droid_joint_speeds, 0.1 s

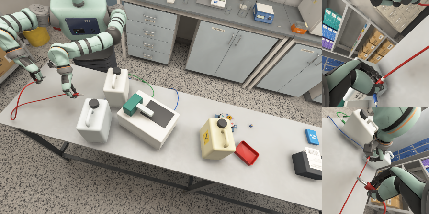R joints 95 64 -54 91 114 -91 23, 591 -186 210, 14 -20 -97, 65 76 -6, 10, tips 13 29 105, 20 51 106, 6 52 105. L joints 109 20 -73 59 91 -100 84, 642 -39 139, 3 20 -98, -100 10 -1, 10, tips 12 -27 104, 20 -49 106, 5 -51 105. Torso joints 204. Base. Camera 1198 223 853, -50 20 -85, 20 97 11

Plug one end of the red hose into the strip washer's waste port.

[0.05, -0.01, -0.02, 0.16, -0.04, -0.19, -0.42, 1.00, 0.000, 0.000, 0.000, 0.000, 0.000, 0.000, 0.000, 0.000, 0.000, 0.26, 0.32, -0.04, 0.34, 0.45, -0.21, 0.06, 1.00, 0.000, 0.000, 0.000, 0.000, 0.000, 0.000, 0.000, 0.000, 0.000, 0.002, 0.000, 0.000, 0.00]
